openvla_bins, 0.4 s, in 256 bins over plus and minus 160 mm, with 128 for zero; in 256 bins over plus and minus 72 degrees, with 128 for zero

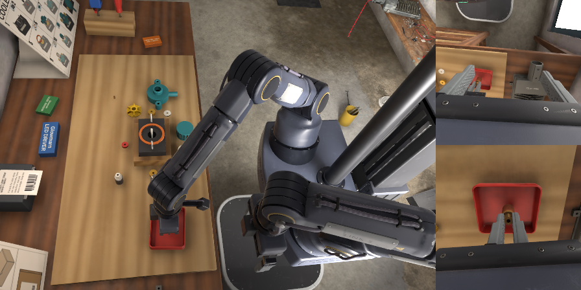R -138 217 950, -12 52 85, 13 85 -51, 12. L 80 201 733, -12 52 84, 12 85 -51, 110. Base. Camera 1013, 12 -52 -84

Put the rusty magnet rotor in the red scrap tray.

127 133 136 128 128 128 59 128 128 128 128 128 128 255 128 128 128
